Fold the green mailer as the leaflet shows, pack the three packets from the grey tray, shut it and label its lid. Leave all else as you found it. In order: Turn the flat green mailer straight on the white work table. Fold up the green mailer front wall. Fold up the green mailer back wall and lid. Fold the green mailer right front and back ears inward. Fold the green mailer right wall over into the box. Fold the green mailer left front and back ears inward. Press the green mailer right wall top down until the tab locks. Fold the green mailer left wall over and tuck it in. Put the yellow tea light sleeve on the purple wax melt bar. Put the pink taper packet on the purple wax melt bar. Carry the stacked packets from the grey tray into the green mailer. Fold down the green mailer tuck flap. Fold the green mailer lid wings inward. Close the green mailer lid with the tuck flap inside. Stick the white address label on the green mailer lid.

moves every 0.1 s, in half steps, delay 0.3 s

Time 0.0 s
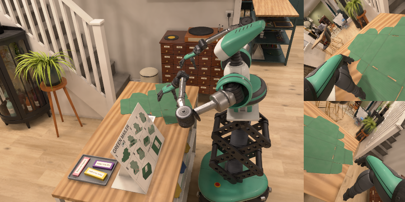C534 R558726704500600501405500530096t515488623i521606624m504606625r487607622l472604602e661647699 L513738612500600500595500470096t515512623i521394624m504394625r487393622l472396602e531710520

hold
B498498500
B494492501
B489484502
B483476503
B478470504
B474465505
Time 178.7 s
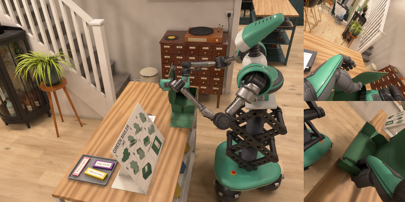C534 R553766674505597524480524405005t516543621i520563624m503564624r487564620l472565610e626728721 L514705617526533591596480479052t515487624i521420625m504419625r488419621l473417609e588736540

R523502519501492499500 L548522455489510524500
R526502522501492499500 L568528470488512531500
R526502522501490499500 L572528471488512531500
R522502518500492500500 L572528471488514531500
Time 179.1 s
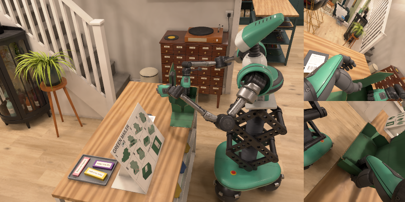C534 R554766675504597524482524405005t516543621i521563624m503564624r488563620l472564610e628728722 L511706601526534590596481479054t515488624i521419625m504418625r488418621l473416609e591735534

R517502512500494500500t501522489i499481492m501494498l500499500 L572528471488514531500
R510502507 L570530470488514531500
L568528473489512529500
L544518483492508518500
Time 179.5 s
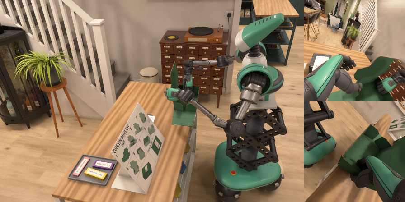C534 R559766679503597524487525404005t517543621i521564624m504563623r488561620l472564610e631728725 L524712594524546585596499473056t515488624i521418625m504418625r488418621l473415609e604741527

hold
L500500500499502501500
L499500501500502500500
hold
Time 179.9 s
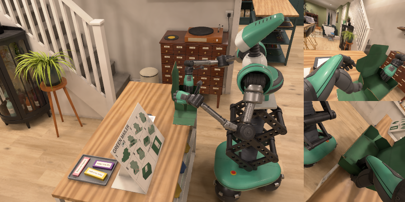C534 R560766680503597524489524404005t517543621i521563624m504562624r488561620l472563610e632728726 L538718588519558579592517465056t515489624i521418625m504418625r488418621l473415609e616746525

R500502503501498499500
R500502503501494499500
R500502500500490500500
R500502500500486500500
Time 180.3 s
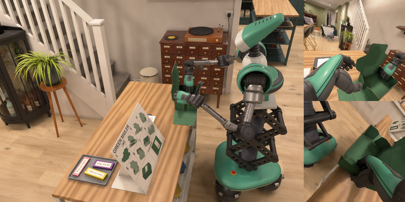C534 R560766680503597524489524404005t517543621i521563624m504562624r488560620l472563610e632728726 L538718588520559578592517464056t515489624i521418625m504418625r488418621l473415609e616746525

R500502500500486500500
R501502499500486500500
R501502499500498500500
R499502499500518500500t499522489i499480492m500496499r500500501
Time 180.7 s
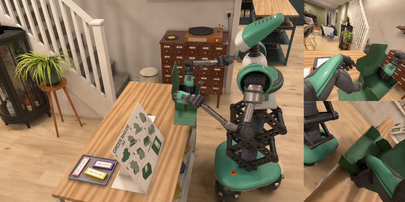C534 R560766680502597524494524403004t517543621i521563624m504562623r488560620l472563610e632728725 L538718588520559578592517464056t515489624i521418625m504418625r488418621l473415609e616746525

R500502500500526500500
hold
Ri500480492r500498500
hold
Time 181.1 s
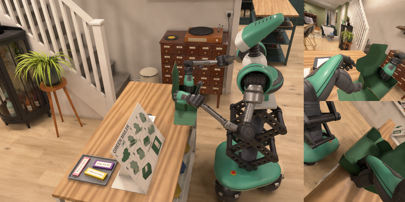C534 R560766680502597524494524403004t517543621i521563624m504561623r488560620l472563610e632728725 L538718588520559578592517464056t515489624i521418625m504418625r488418621l473415609e616746525

hold
R500502500500498500500t501523489r500497499 L503510492495502510500
R500502500500494500500 L508520482492506521500
R501502499501490499500 L512526478491508525500
R503502497501488499500 L512526478491508525500
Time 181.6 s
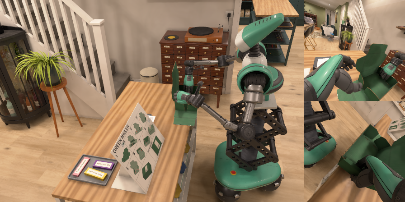C534 R560766680503597524488524404004t516543622i520563624m504562624r488560621l472563610e633728726 L538718588520559578592517464056t515489624i521418625m504418625r488418621l473415609e616746525

R504502496500490500500 L511528479491508525500
R506502497500492500500 L509526481492508524500
L506516486494504517500
L503506494
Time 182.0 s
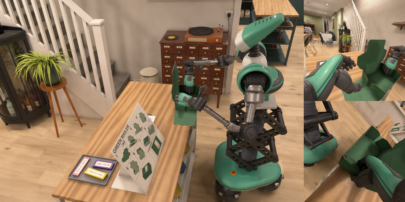C534 R560766680502597524493524403004t516543622i520563624m504561624r488559620l472563610e632728726 L540723584514566574586528458056t515489624i521418625m504418625r488418621l473415609e621748526

hold
hold
hold
R503500500498502507500e512496510 L500512497495510510500
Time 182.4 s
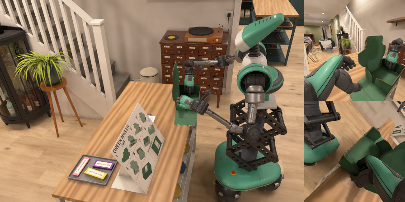C534 R561766679501597524496524403004t516543622i520563624m504561624r488558620l472563610e632728726 L541727581508570571581537454056t515489624i521418625m504418625r488418621l473415609e625749527

R503500500497508514500 L499524496492518521500
R504500502495512518500 L499532496489520526500
R504500502496512520500 L502532496490520528500
R504498502496512520500t500523489i500479492r500497499l500499500 L500534494489520526500
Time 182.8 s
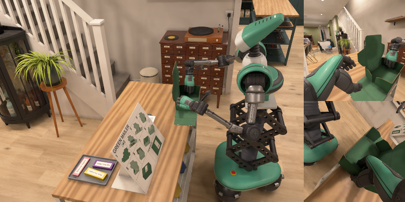C534 R561766680498597524494523403004t516543622i520563624m504561624r488558620l472563610e633728726 L541729580508572569577539450056t515489624i521418625m504418625r488418621l473415609e625749527

R503498500496512520500 L500532494489522526500
R503498500496512520500 L500532494489522526500
R504500499498512518500 L500530494491520525500
R503498500498508513500t503525488i501481492m500494498r501494498 L500520497494512517500
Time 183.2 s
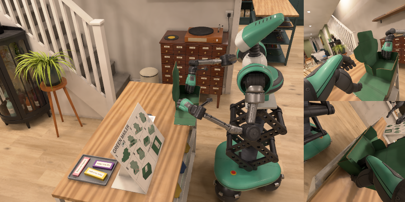C534 R561766680487597521483519403004t515543622i520562624m504562624r488560621l472562610e640728730 L541736579503578563561548437056t515489624i521418625m504418625r488418621l473415609e625750528

hold
hold
Ri498483493m500495498 L500500500500500500500
hold
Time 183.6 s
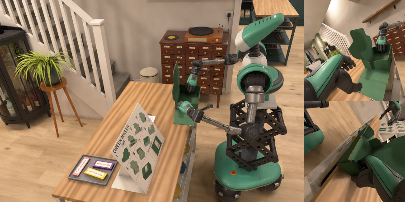C534 R562765680478595521475515404004t514542622i521561624m504562624r488561621l472562610e647729732 L541741578498581558546552428056t515489624i521418625m504418625r488418621l473415609e625750529

hold
hold
R501504501501500513500t503522490i500484494m501496499 L515506502498506507500
R503506500500500527500t502515494i501487495m500498499r500495498 L531512504494512514500
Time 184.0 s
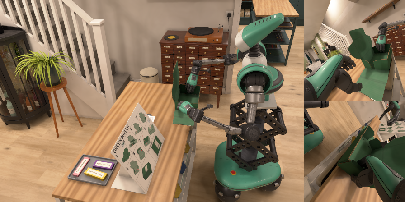C534 R562765680478595521475515404004t514542622i520561624m504562624r488561621l472562610e647729733 L541741578498581558546552428056t515489624i521418625m504418625r488418621l473415609e625750529

R506508500499498534500t502511497i501490497m500499500 L542514504492514518500
R506508500500498535500t502509497i500492497m500501500r500496498 L542514504494514520500
R504510502500498535500t502508497i500494498r500497499 L539516504495514518500
R504512502500498533500t502507498i500496499m500499500r500498499 L537516504494516517500
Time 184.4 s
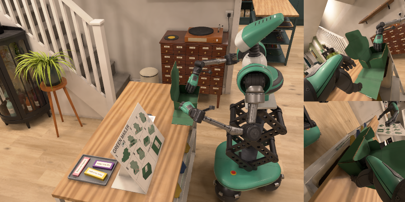C534 R561766679468592521474512404005t514541623i521561624m504562625r488560621l472562610e651728734 L544742579496583556539553425056t515489624i521418625m504418625r488418621l473415609e627751529

R503518503501498524500t502506498i500497500m500499500 L538516506492516518500
R498524504502500517500i499498499 L538516506492514518500
R494522503504500516500i499496499r500499499l500498500 L538516506494514517500
R493524504505500517500i500497499 L537516504494516517500
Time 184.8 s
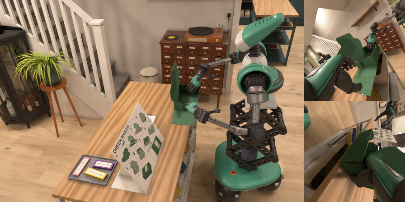C534 R561767679447582520473506404006t514540623i522560624m504562625r487560621l472562610e661727736 L552746579490584553524554419056t515489624i521418625m504418625r488418621l473415609e634752530

R490522507505500520500r500501500 L538516506494516517500
R490520507506500519500t501508497i500499500r500502501 L535516506492514515500
R491520508505500514500t500507498r500502501 L521510505495508510500
L506504503498504504500
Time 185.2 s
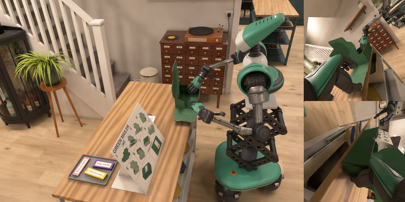C534 R561768679439577521473505404007t515539624i521560624m504562625r487559620l472560610e665727736 L559748580485585551511553416056t515489624i521418625m504418625r488418621l473415609e641753531

hold
R493522510
R494514511501500501500
R495506510500500500500
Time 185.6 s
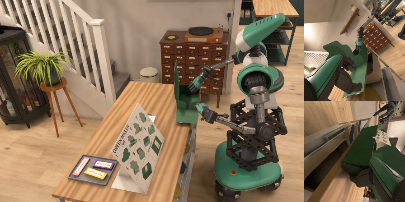C534 R560767679435573522472505404006t517540624i521561625m504562625r487562621l472560610e666728736 L565751580482585549501550414056t515489624i521418625m504418625r488418621l473415609e646753532

R494504508
R498502504501500504500
R500502503
L500500500
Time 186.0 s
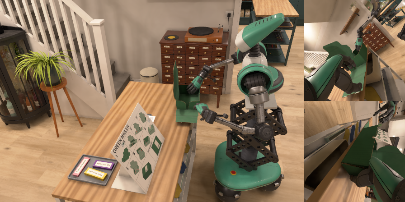C534 R560767680437574522472505404007t516540624i521561625m504562625r487562621l472560610e666727737 L564751580482585549501550414056t515489624i521418625m504418625r488418621l473415609e645753532

R499504501
Rt500503499i500499500
R499502499t500501500i500501500m500500501
R499500499t500499500m500501500r500501500l500501500
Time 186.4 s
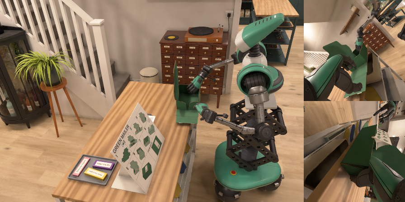C534 R560767680436574523472505404007t516540624i521561625m504562625r487562621l472560610e666727737 L564751580482585549501550414056t515489624i521418625m504418625r488418621l473415609e645753532

R499496499t500499500i500502500m500502500r500502500l500502500
R500488500499500496500t500499499i500502500m500503499r500503500l500503500
R501478499495498486500t500499500i500502500m500503500r500503500l500503500
R501470499495498477500t499488500i500509500m500508500r500508500l500509500
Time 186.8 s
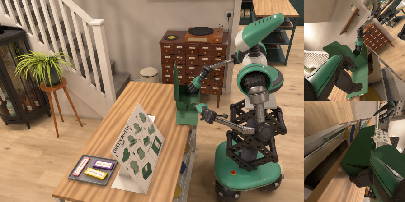C534 R560767680436573523472506404011t516537624i521563625m504564626r487563621l472561610e666728736 L564751580482585549501550414056t515489624i521418625m504418625r488418621l473415609e645753532

R503470497494498473500t499481499i500515500m500511500r500511500l500510500
R503470497494498473500t499481499i499514500m500508500r500508500l501510500
R503470497494498473500t499487499i499510499m500502500r500503500l500507499
R503476497495500477500t500498500i500504499
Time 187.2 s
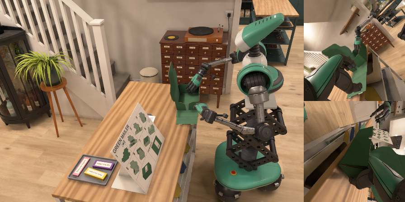C534 R560763679444581520473506404027t516529625i521572625m504570625r487570621l472568610e663726737 L564751580482585549501550414056t515489624i521418625m504418625r488418621l473415609e645753532

Rt500506500i500499500m500499500r500498500l500500499
R500498500499500496500t501512500i500494501m500498500l500499500
Rt501511499m500498499
Rt501509499i500495500m500497499
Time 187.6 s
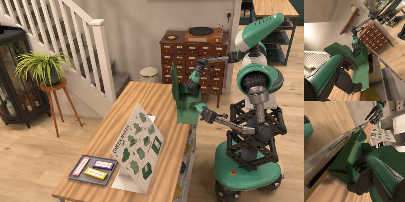C534 R561758679458589517475506403051t515514624i521584625m504576625r487575621l472577609e655726737 L564751580482585549501550414056t515489624i521418625m504418625r488418621l473415609e645753532

Rt500508499i500495500m500495499r500499500l500499500
Rt500508499i500494499
Rt500510498i500494499m501495499r500498500l500498500
Rt500511498i500494499m501497499r500498500l500498500
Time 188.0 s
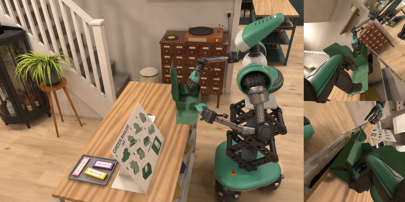C534 R561758679459590516475506403039t516523624i521579625m504574625r487574621l473576609e655726736 L564751580482585549501550414056t515489624i521418625m504418625r488418621l473415609e645753532

Rt500512498m500497500r500498500l500498500
Rt499507499i500497500m500498500
Rt499504499i500499500
Rt499501500i501501500m500499500 L497498500t500498500i500502500m500502500r500501500l500501500
